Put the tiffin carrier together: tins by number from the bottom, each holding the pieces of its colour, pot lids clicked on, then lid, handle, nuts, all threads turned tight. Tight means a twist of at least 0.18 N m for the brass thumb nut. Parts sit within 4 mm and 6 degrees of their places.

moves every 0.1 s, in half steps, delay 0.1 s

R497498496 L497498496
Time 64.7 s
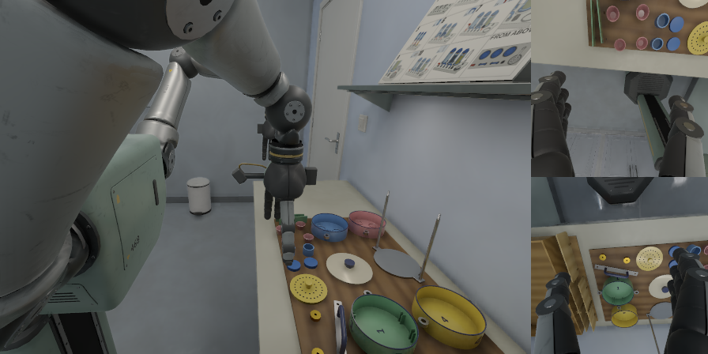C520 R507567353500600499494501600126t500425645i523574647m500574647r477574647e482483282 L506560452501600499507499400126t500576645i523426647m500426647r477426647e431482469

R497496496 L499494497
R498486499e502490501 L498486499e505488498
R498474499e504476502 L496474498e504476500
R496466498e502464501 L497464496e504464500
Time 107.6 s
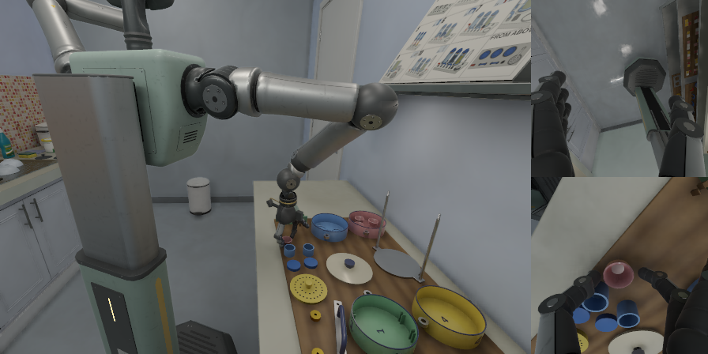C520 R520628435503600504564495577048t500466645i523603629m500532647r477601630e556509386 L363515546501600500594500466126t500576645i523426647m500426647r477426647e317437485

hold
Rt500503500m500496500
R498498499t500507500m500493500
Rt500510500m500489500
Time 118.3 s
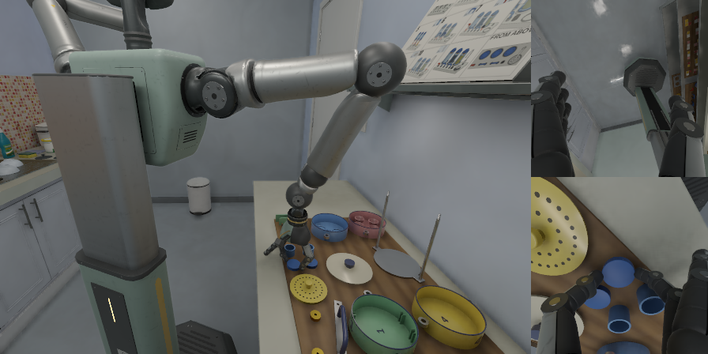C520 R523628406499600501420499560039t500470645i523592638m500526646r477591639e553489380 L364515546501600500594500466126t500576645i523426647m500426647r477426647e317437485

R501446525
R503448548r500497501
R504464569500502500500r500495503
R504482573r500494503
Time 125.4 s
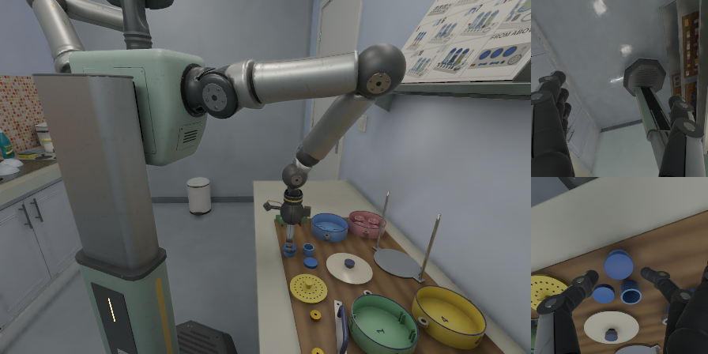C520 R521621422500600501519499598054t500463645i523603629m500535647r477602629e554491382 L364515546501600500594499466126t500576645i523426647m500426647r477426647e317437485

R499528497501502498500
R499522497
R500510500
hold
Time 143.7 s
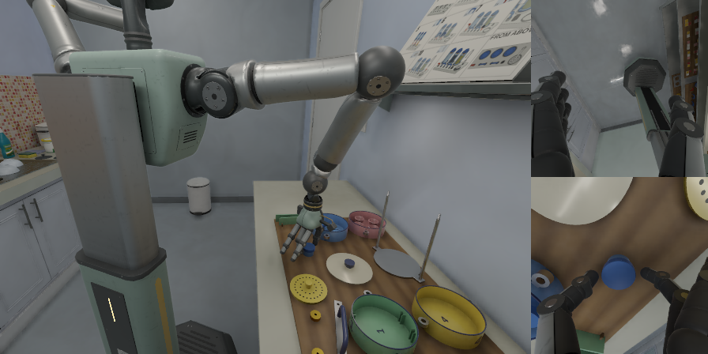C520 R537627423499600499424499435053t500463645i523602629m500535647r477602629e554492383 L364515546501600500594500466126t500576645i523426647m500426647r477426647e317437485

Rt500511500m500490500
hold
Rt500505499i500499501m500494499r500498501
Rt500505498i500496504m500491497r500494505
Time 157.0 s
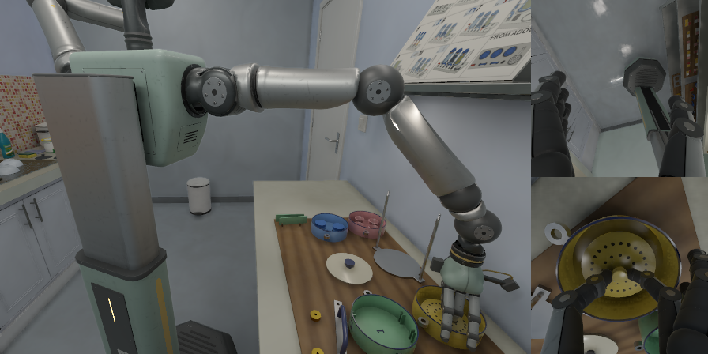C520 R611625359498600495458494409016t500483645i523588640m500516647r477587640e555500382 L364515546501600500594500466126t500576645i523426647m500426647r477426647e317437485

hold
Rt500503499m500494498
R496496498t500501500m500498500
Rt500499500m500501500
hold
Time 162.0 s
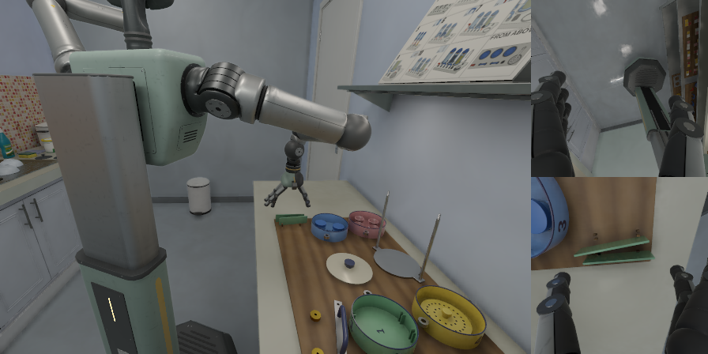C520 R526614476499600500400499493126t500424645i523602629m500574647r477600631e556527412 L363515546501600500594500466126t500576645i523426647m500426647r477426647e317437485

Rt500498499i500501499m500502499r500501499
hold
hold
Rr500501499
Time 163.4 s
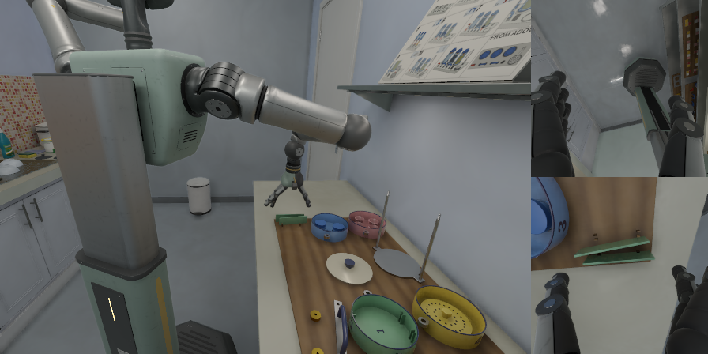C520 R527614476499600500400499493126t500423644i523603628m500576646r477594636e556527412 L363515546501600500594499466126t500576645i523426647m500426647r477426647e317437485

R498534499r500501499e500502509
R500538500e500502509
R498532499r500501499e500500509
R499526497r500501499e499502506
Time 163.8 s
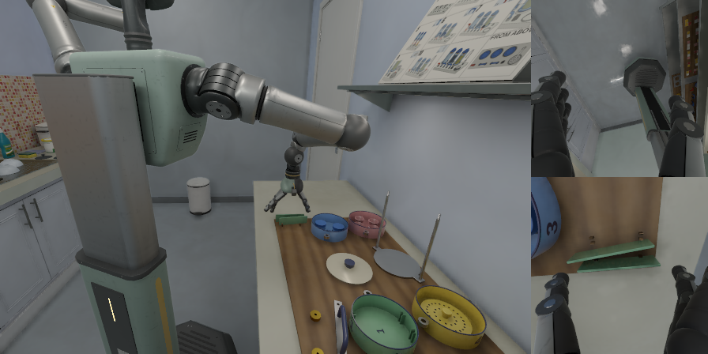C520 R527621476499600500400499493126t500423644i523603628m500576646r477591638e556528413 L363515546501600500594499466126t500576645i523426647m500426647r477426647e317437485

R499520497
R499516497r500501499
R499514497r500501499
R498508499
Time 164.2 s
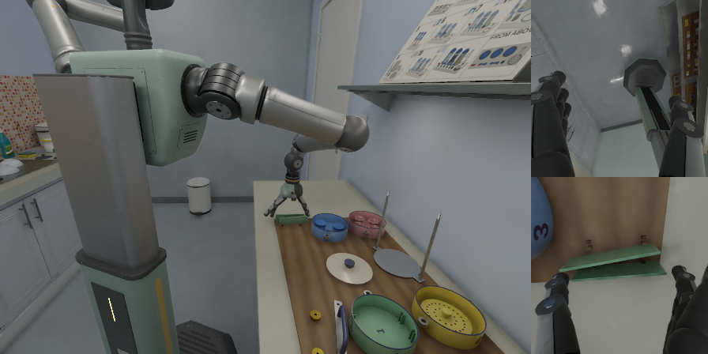C520 R527626476499600500400499493126t500423644i523603628m500576646r477588641e556529414 L363515546501600500594499466126t500576645i523426647m500426647r477426647e317437485

Rr500502499
Rr500502499
Rr500501499
Rt500503501i500499501m500496501r500515488
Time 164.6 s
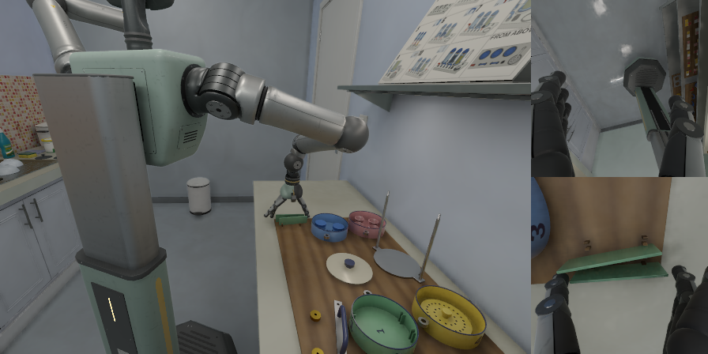C520 R526627476499600500400499493126t500423644i523603628m500576646r477587641e556529414 L363515546501600500594499466126t500576645i523426647m500426647r477426647e317437485

Rt500507501m500493501r500516488
Rt500510501m500490501
Rt500510500m500495500
Rt500502501i500498501m500495502r500500499
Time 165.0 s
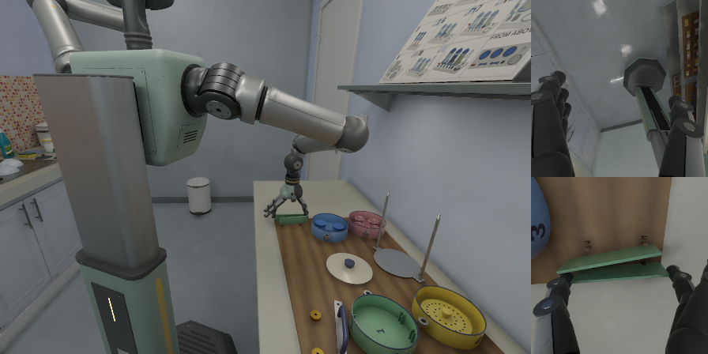C520 R526627476499600500400499493120t500430646i523603629m500568647r477601630e556529414 L363515546501600500594499466126t500576645i523426647m500426647r477426647e317437485

Rt500503502i500494505m500489503r500495504
Ri500494505m500488504r500494505
Rt500506501i500494505m500489502r500494505
Rt500507502i500494505m500491502r500494505
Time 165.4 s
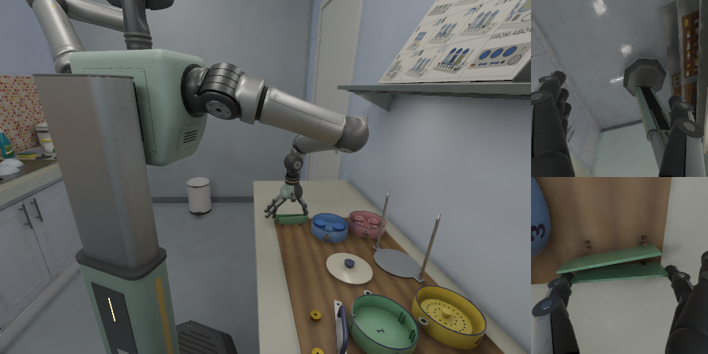C520 R526627476499600500400499493119t500429646i523597633m500567648r477597633e556529414 L363515546501600500594499466126t500576645i523426647m500426647r477426647e317437485

R501500498i500493505r500493505
Ri500493504r500493504
R499496497i500493504r500493504
R499478497i500493504m500490502r500493504
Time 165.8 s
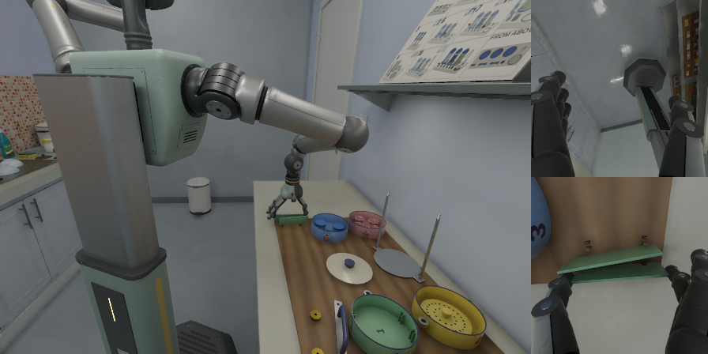C520 R527627476499600500400499493119t500430646i523589639m500567647r477589639e556529414 L363515546501600500594499466126t500576645i523426647m500426647r477426647e317437485

R499458497i500493504r500493504
R498450495500498500500i500493504r500493504e507472499
R499452488500496500500i500494503r500494503e509466495
R500460473500496500500
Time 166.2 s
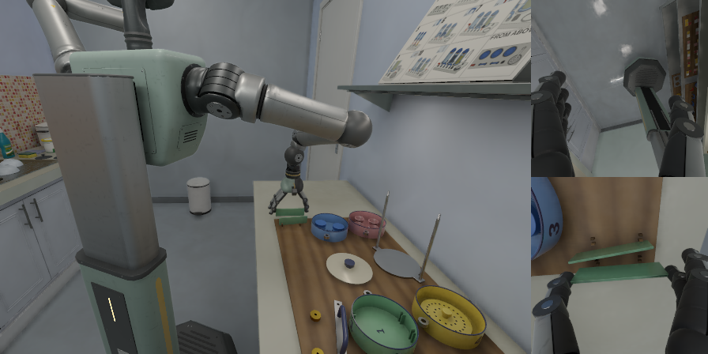C520 R527618476499600500400499492118t500430646i523582643m500566647r477582643e557525413 L363515546501600500594500466126t500576645i523426647m500426647r477426647e317437485

R500468458
R503476435500502500500
R505482411500504500500
R508490402500504500500
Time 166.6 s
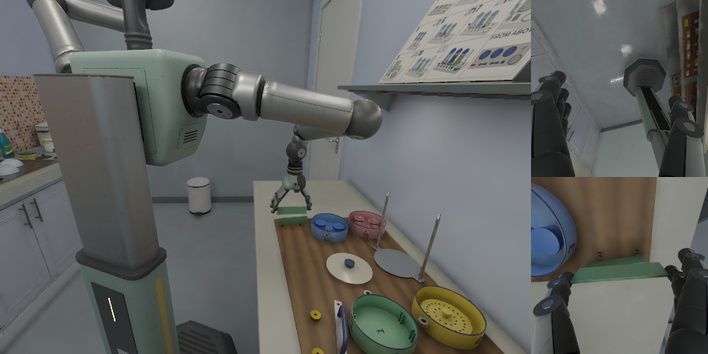C520 R528612461499600500400499493118t500430646i523579645m500566647r477579645e558515399 L364515546501600500594499466126t500576645i523426647m500426647r477426647e317437485

R508500402
R510514402
R512524408
R513532413
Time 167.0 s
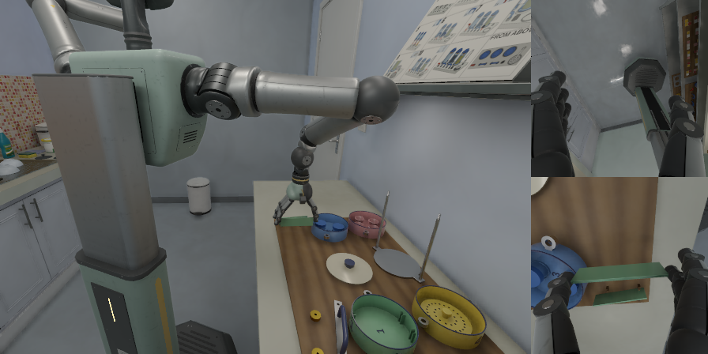C520 R530615440499600500400499493118t500430646i523579645m500567647r477579645e555503383 L363515546501600500594499466126t500576645i523426647m500426647r477426647e317437485

R514538416
R508532442
R503526466
R501524485
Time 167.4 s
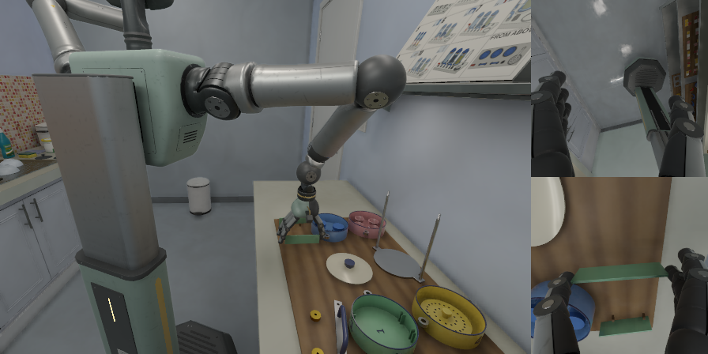C520 R532622427499600500400499493118t500430646i523579645m500567647r477579645e552497377 L364515546501600500594499466126t500576645i523426647m500426647r477426647e317437485

R500522496
R498512499
hold
hold
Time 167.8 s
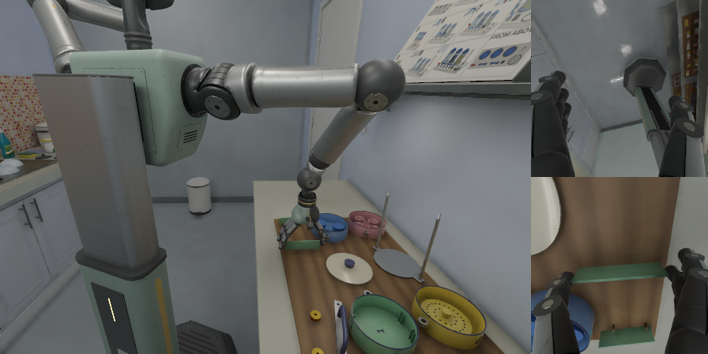C520 R533625427499600500400499493118t500430646i523579645m500567647r477579645e553498378 L364515546501600500594500466126t500576645i523426647m500426647r477426647e317437485

hold
R498500499
R498504499
R498506499
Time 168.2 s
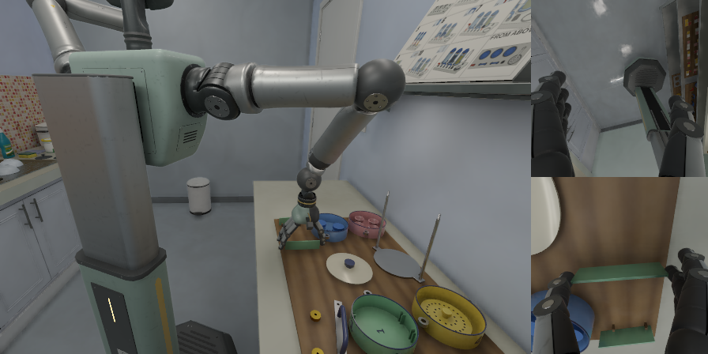C520 R533626427499600500400499493118t500430646i523579645m500567647r477579645e553499378 L364515546501600500594499466126t500576645i523426647m500426647r477426647e317437485

R498504499
R498504499
R498504499
R496504498
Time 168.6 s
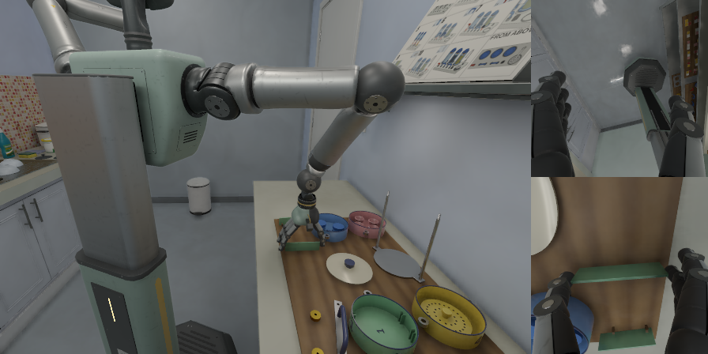C520 R533627427499600500400499493118t500430646i523579645m500567647r477579645e553499379 L364515546501600500594500466126t500576645i523426647m500426647r477426647e317437485

R498498499
hold
R499498497
hold
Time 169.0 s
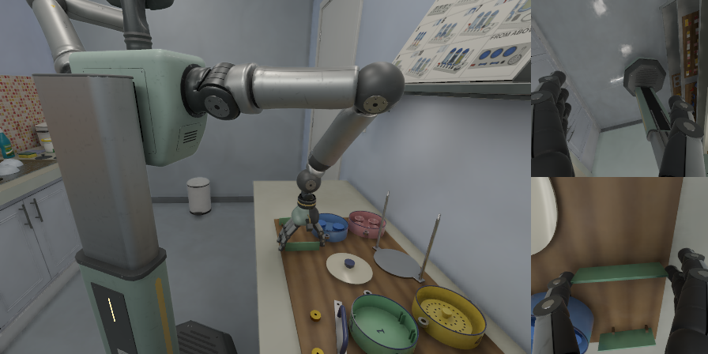C520 R533627427499600500400499493118t500430646i523579645m500566647r477579645e553499379 L364515546501600500594500466126t500576645i523426647m500426647r477426647e317437485

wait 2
Rt500504501i500499500m500494502r500499500
Rt500501500m500498500
Rt500499500i500501500m500501500r500501500
Ri500501500r500501500
Rt500499500
Rt500499500m500501500
Rt500498501m500503501
hold
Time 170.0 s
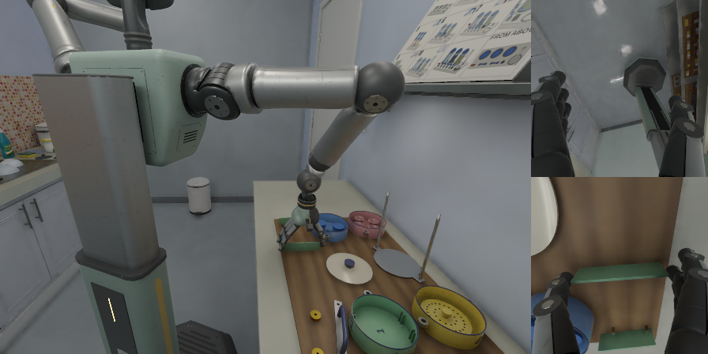C520 R533627427499600500400499493123t500428645i523579645m500569647r477579645e553499379 L364515546501600500594500466126t500576645i523426647m500426647r477426647e317437485

Rt500499500i500509495m500503500r500509495
Rt500499499i500514492r500514492
Rt500499499i500514492r500514492
Ri500512492m500501499r500512492
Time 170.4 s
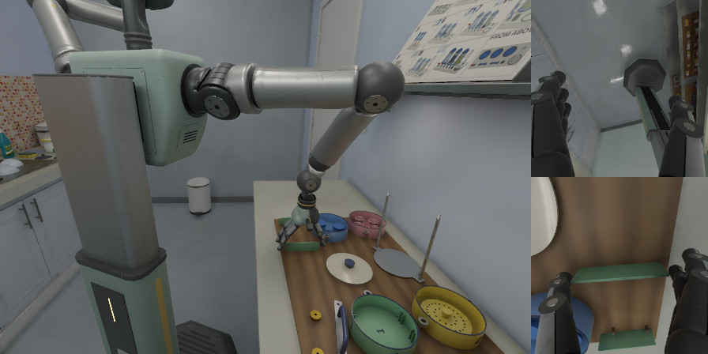C520 R533627427499600500400499493126t500426646i523589640m500573647r477589640e553499379 L364515546501600500594500466126t500576645i523426647m500426647r477426647e317437485

Ri500509493r500509493
Rt500499500i500507494r500507494
Rt500499500i500505495m500501500r500505495
Rt500497499i500504497m500502500r500504497
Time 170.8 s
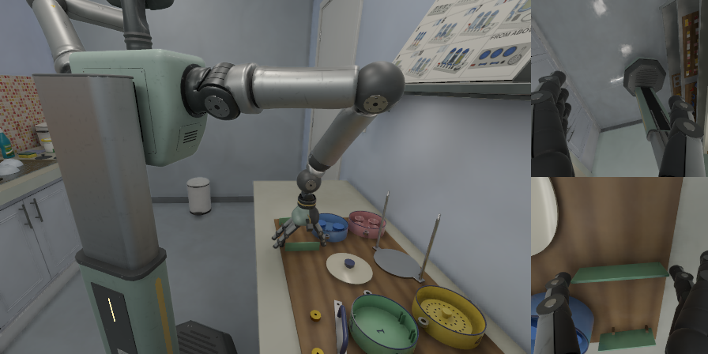C520 R533627427499600500400499493126t500425645i523598633m500573647r477599632e553499379 L364515546501600500594500466126t500576645i523426647m500426647r477426647e317437485

Rt500498499i500503497r500503498
Rm500502499
Ri500501499r500501499
Ri500502499r500501499
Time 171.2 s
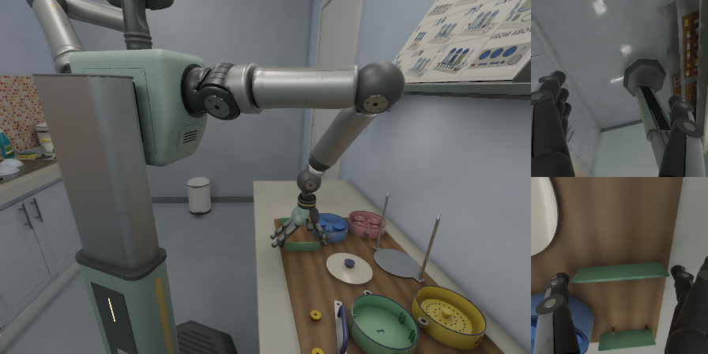C520 R533627427499600500400499493126t500423644i523600631m500575646r477603629e553499379 L364515546501600500594500466126t500576645i523426647m500426647r477426647e317437485

Ri500502499
Ri500501499
Ri500501499
Ri500501499
hold
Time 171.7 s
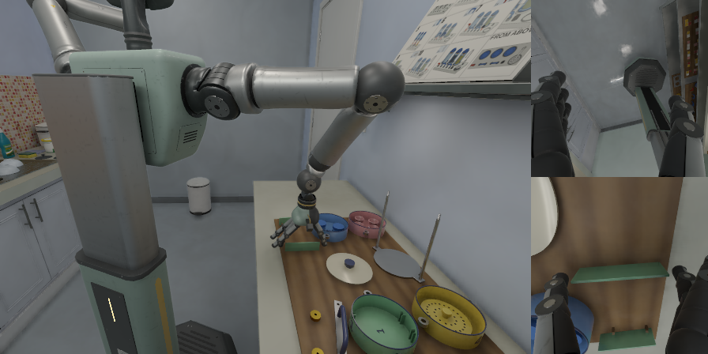C520 R533627427499600500400499493126t500422644i523601630m500576646r477603629e553499379 L364515546501600500594500466126t500576645i523426647m500426647r477426647e317437485

hold
R498490499
R498478499
R499468497
R499464497
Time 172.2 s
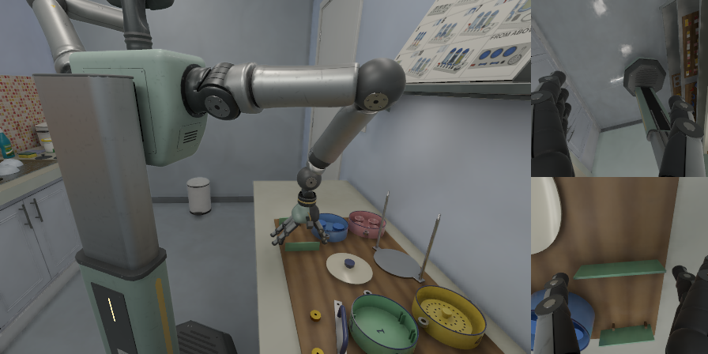C520 R533623427499600500400499494126t500422644i523602630m500576646r477603629e553497377 L364515546501600500594500466126t500576645i523426647m500426647r477426647e317437485

R498464499
R498470499
R496484498
R498494499
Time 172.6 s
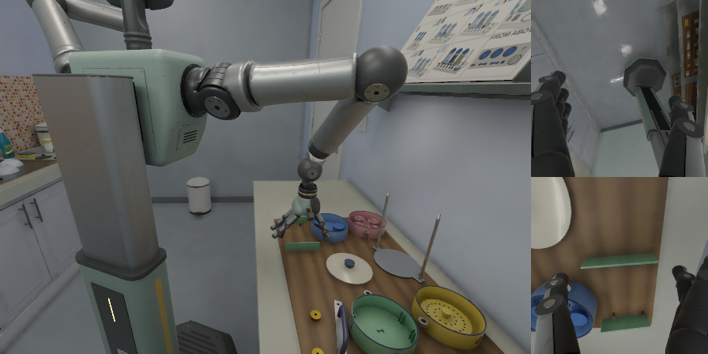C520 R533617427499600500400499494126t500422644i523602630m500576645r477603629e551493375 L363515546501600500594499466126t500576645i523426647m500426647r477426647e317437485

hold
hold
R499496497500512500500t500504501i500501499m500496501r500499500
R499494497500530500500t500507501m500492501
R498492499500548500500t500510501m500490501
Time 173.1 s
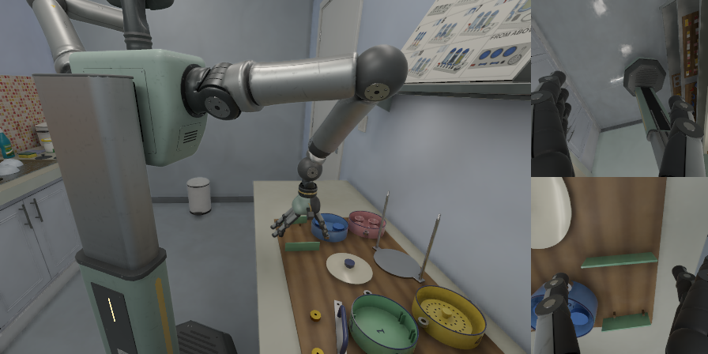C520 R533617427498600500400498501126t500424645i523602630m500574646r477601630e551493375 L364515546501600500594500466126t500576645i523426647m500426647r477426647e317437485

R498490499500562500500t500511500m500489500
R499492497501570503500t500510500m500489500r500504496
R499496497502572505500t500508500m500489500
R499496497503570504500t500507500m500489500
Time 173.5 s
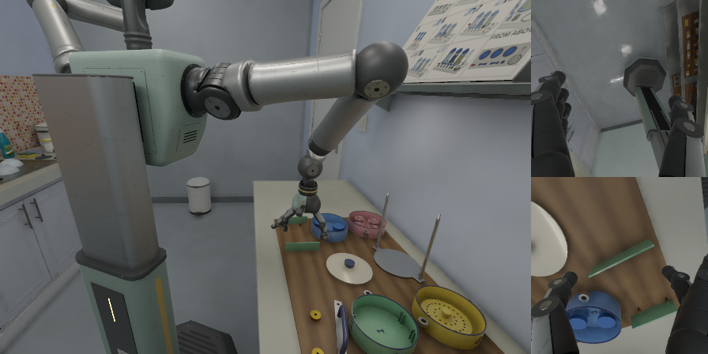C520 R533615427498600501409498540108t500435646i523601631m500562647r477598633e550491374 L364515546501600500594500466126t500576645i523426647m500426647r477426647e317437485

R501496498503572504500t500506499m500489500
R499498497505572504500t500506499m500489500e492494485
R498498499505572503500t500507499m500489500
R498498499504570502500t500508500m500488500
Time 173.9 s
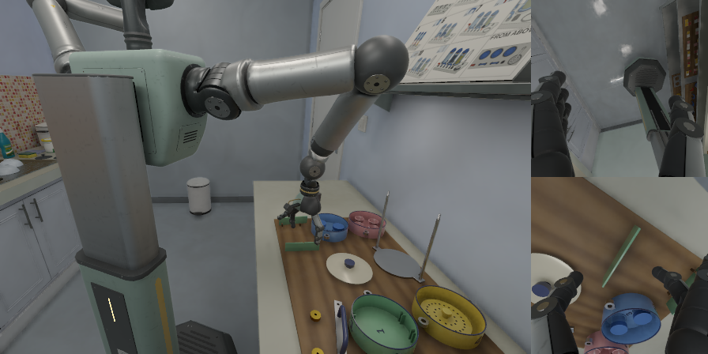C520 R533615427497600505450494586086t500444645i523601631m500547647r477598633e549489371 L364515546501600500594499466126t500576645i523426647m500426647r477426647e317437485

R499500497502562501500t500509500m500488500
R499500497502548501500t500509500m500488500
R498498499502530501500t500509500m500488500
R498498499500514500500t500509500m500488500
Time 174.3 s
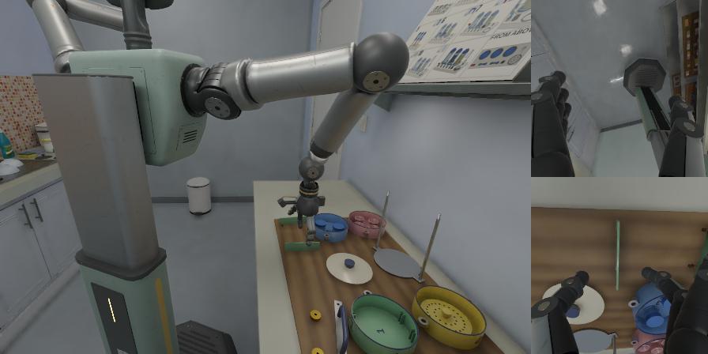C520 R533615427499600508489492599063t500452645i523601631m500533647r477598633e548489370 L364515546501600500594499466126t500576645i523426647m500426647r477426647e317437485

Rt500509500m500488500
R498498499501500498500t500510500m500493500
Rt500511500m500495500
R497498496500500500500t500512500m500496500
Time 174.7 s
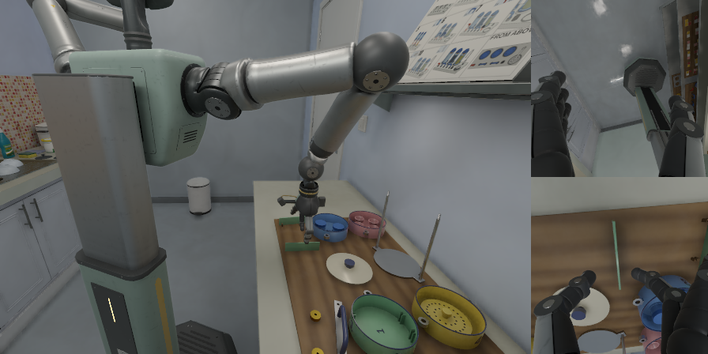C520 R533615427500600508493492599041t500462645i523601631m500522647r477598633e548489370 L364515546501600500594500466126t500576645i523426647m500426647r477426647e317437485

Rt500512500
Rt500512500
Rt500502499i500501499m500496499
Rt500504498i500499501m500491497r500502498
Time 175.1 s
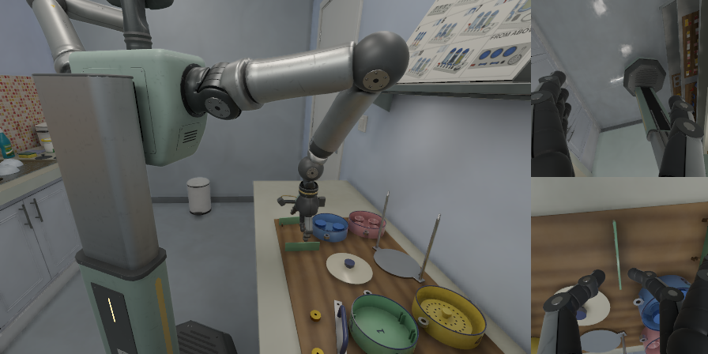C520 R533615426500600508493492599027t500474645i523601631m500518647r477598633e548489370 L364515546501600500594500466126t500576645i523426647m500426647r477426647e317437485

R498504499t500503500i500502498m500500499r500505496
R497516501t500504501i500502498m500503501
R497530501t500503501
R498542499500498500500t500501500m500500501
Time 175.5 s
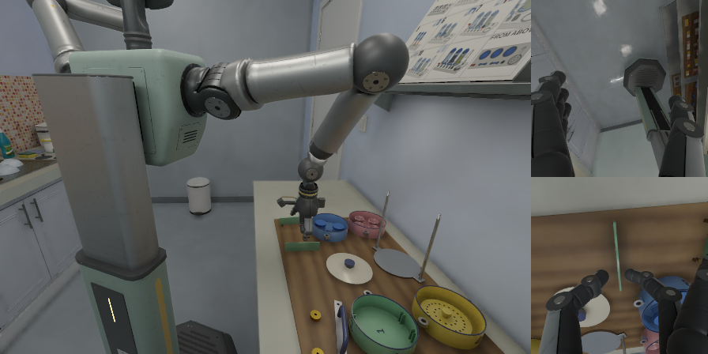C520 R533617427499600508493492599021t500478645i523601631m500517646r477600631e550491372 L363515546501600500594499466126t500576645i523426647m500426647r477426647e317437485

R498544499t500502500i500503497m500501500
R499534497
R499520497m500501500
R498508499t500501500
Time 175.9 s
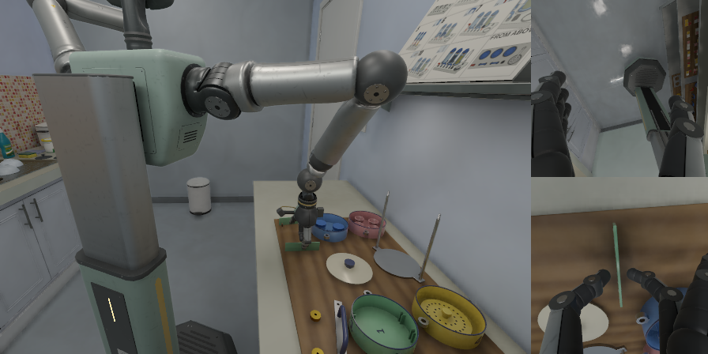C520 R533625427499600507492493599020t500479645i523600631m500517646r477602630e552495375 L364515546501600500594500466126t500576645i523426647m500426647r477426647e317437485

hold
hold
hold
Rt500503500i500502498m500498500
Rt500505500m500495500
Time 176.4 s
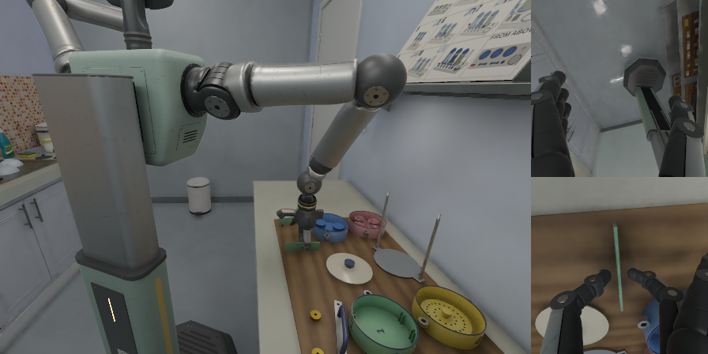C520 R533627427499600508492492599020t500480645i523600631m500518647r477602630e552496376 L364515546501600500594499466126t500576645i523426647m500426647r477426647e317437485

Rt500505500
Rt500505500m500495500
Rt500505500m500495500
Rt500505500m500495500
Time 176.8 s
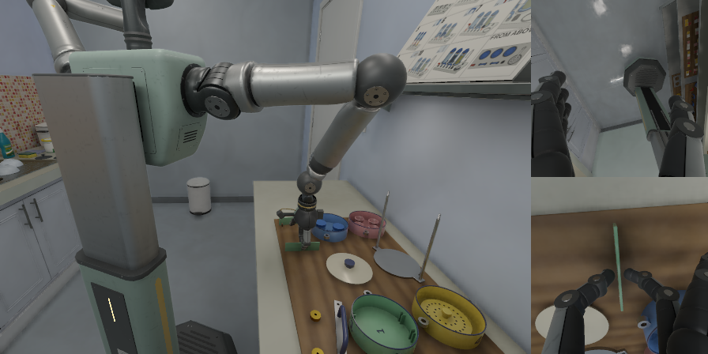C520 R533627427499600508492492599009t500485645i523600632m500513647r477602630e552496376 L364515546501600500594500466126t500576645i523426647m500426647r477426647e317437485

Rt500505500m500495500
Rt500505500m500495500
Rt500505500m500495500
Rt500502499m500496498
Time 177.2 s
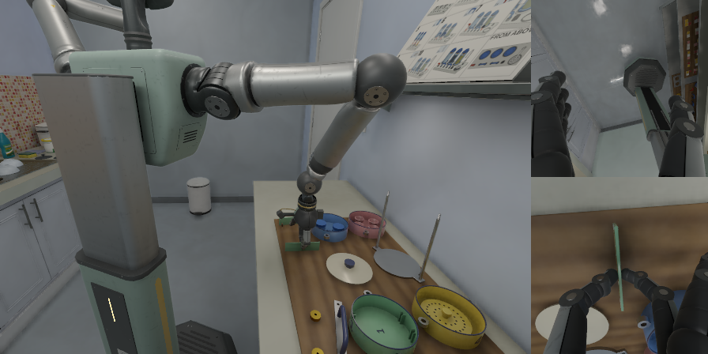C520 R533627427499600508492492599001t500490646i523600632m500509648r477602630e552496376 L364515546501600500594500466126t500576645i523426647m500426647r477426647e317437485

Rt500505497i500501499m500491495r500499501
Rt500508495i500497503m500486492r500495504
Rt500508496i500494505m500487494r500492506
R499494497t500508496i500493505r500493506
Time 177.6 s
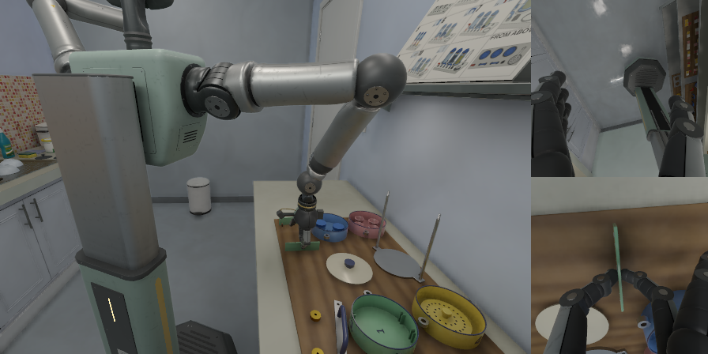C520 R533627427499600508492492599000t500491645i523597634m500507646r477597634e552496376 L364515546501600500594500466126t500576645i523426647m500426647r477426647e317437485

R500476496i500494505r500494505
R504456487i500495503r500493504
R513444464t500508497i500494504m500487494e468446456
R524442441
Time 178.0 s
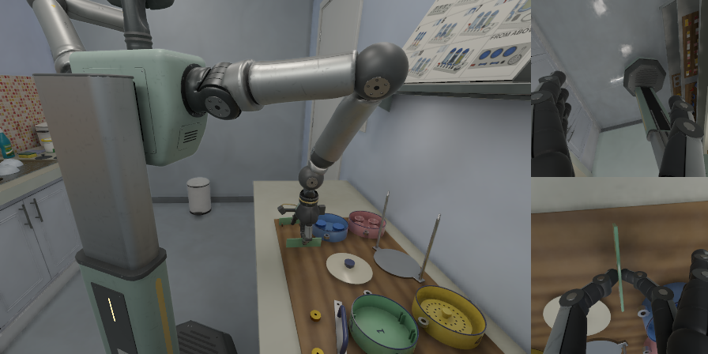C520 R535619423499600508492492599000t500491644i523589639m500507646r477587641e548489370 L364515546501600500594500466126t500576645i523426647m500426647r477426647e317437485

R533452423i500495503r500502499
R539466415500502500500
R541478411500504500500
R542486409500504500500i500498501
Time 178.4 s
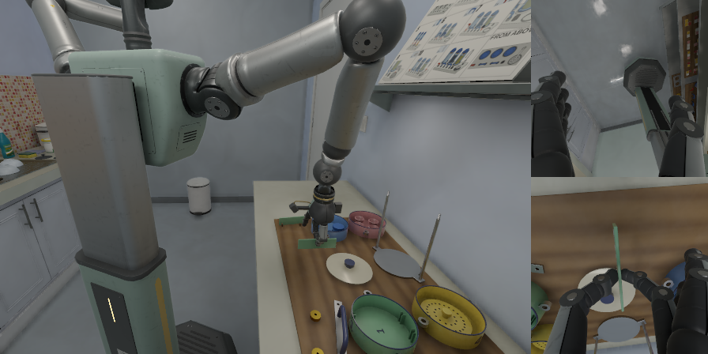C520 R543611405500600508494492599000t500491645i523584642m500507646r477588641e537474361 L363515546501600500594499466126t500576645i523426647m500426647r477426647e317437485

R542490409500504500500e463470475
R544492406500504500500
R543496407500504500500i500498501
R541498407498504499500
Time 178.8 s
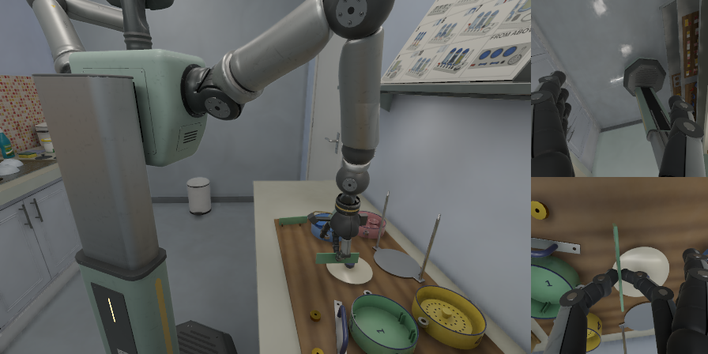C520 R552609388499600508496492600000t500491645i523583643m500507646r477589640e531469357 L364515546501600500594499466126t500576645i523426647m500426647r477426647e317437485

R544498406498504499500
R542500409500504500500
R542508409501504498500
R538512418
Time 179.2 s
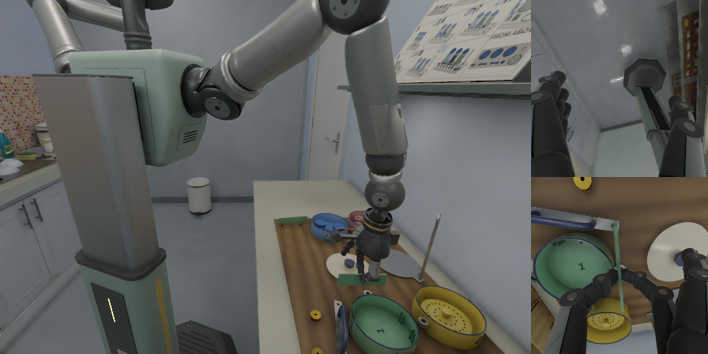C520 R563610365500600508500492600000t500491645i523582644m500507646r477589640e529469355 L364515546501600500594499466126t500576645i523426647m500426647r477426647e317437485

R526512437
R516512459
R505506480
hold
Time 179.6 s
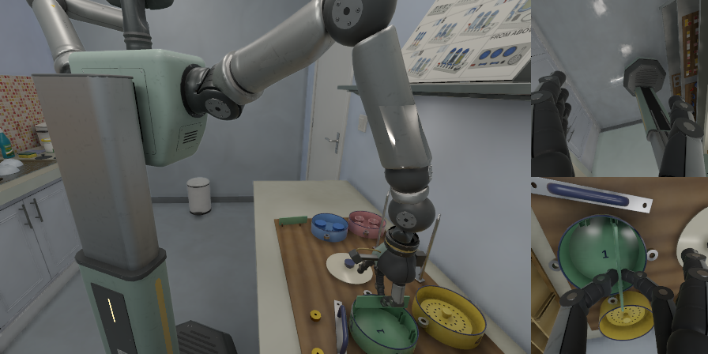C520 R568613355500600508500492600000t500491645i523582644m500507646r477589640e531472354 L364515546501600500594500466126t500576645i523426647m500426647r477426647e317437485

hold
hold
hold
R496500503503498499500
R494502504504498500500
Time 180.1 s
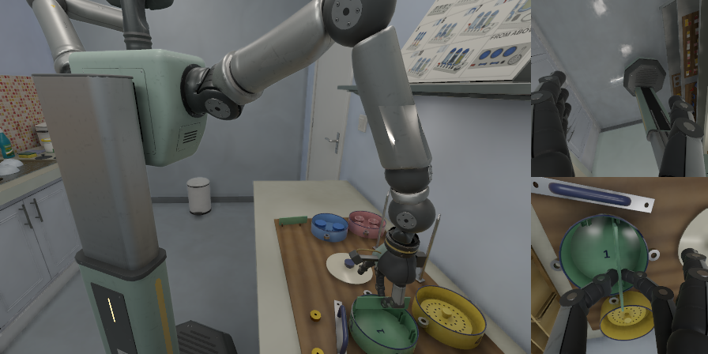C520 R568612355500600508500492600000t500491645i523582644m500507646r477589640e531472354 L364515546501600500594500466126t500576645i523426647m500426647r477426647e317437485

R495504502
R497504501
R497506501
R496508498
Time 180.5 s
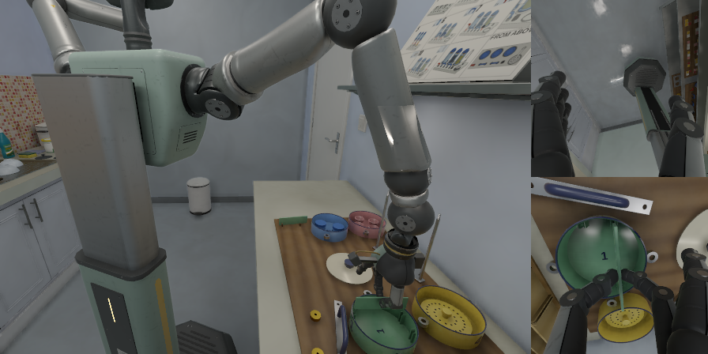C520 R567614356500600510499490600000t500491645i523582644m500507646r477589640e531473354 L364515546501600500594500466126t500576645i523426647m500426647r477426647e317437485

R496512498
R498516499
R498520499
R498524499
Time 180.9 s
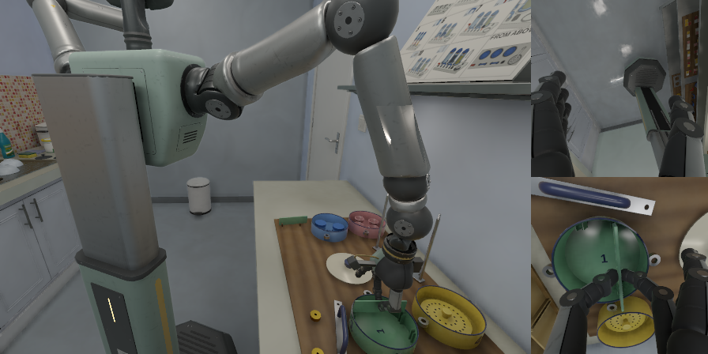C520 R567617356500600510499490600000t500491645i523582644m500507646r477589640e533477354 L364515546501600500594500466126t500576645i523426647m500426647r477426647e317437485

R500526500501500498500
R498526499
R497522501
R496516498e504516497
